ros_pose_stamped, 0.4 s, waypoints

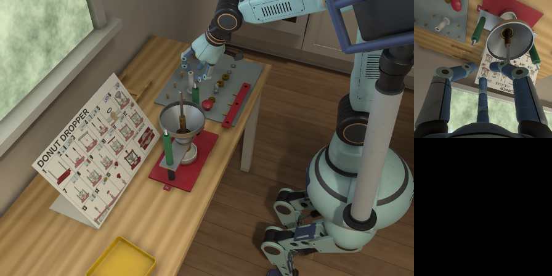R 457 27 348, 41 -4 -91, 20 98 4, 29, tips 0 -22 147, 20 11 147, -20 11 146. Base. Camera 86 862 1120, 24 -60 -77, -93 -37 0
pose: {position: {x: 0.4574, y: 0.0271, z: 0.3479}, orientation: {x: 0.100, y: 0.972, z: -0.001, w: 0.211}}
gripper: {position: 0.0290}
thumb: {thumb_x: 0.0000, thumb_y: -0.0223, thumb_z: 0.1468}
index: {index_x: 0.0195, index_y: 0.0114, index_z: 0.1466}
middle: {middle_x: -0.0196, middle_y: 0.0112, middle_z: 0.1462}
base: {forward: 0.0000, left: 0.0000, turn_left: 0.000}

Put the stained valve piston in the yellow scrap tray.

pose: {position: {x: 0.4770, y: 0.0969, z: 0.3455}, orientation: {x: 0.007, y: 0.973, z: 0.003, w: 0.231}}
gripper: {position: 0.0291}
thumb: {thumb_x: 0.0000, thumb_y: -0.0221, thumb_z: 0.1465}
index: {index_x: 0.0199, index_y: 0.0111, index_z: 0.1461}
middle: {middle_x: -0.0199, middle_y: 0.0114, middle_z: 0.1463}
